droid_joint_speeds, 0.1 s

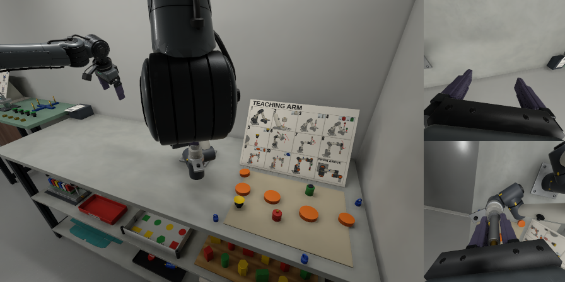R joints -32 20 -33 126 29 -88 74, 189 -157 259, -1 2 -100, 91 42 0, 27. L joints -27 31 -11 128 14 -83 3, 329 336 323, 30 27 -91, 12 94 32, 94. Torso joints 759. Base. Camera -300 -473 585, 76 40 -51, 44 -90 -5

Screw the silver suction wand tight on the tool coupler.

[-0.16, -0.06, 0.25, 0.04, -0.75, 0.07, -1.46, 0.71, -0.01, 0.01, -0.01, 0.00, 0.00, 0.00, 0.01, 0.00, 0.000, 0.000, 0.000, 0.00]
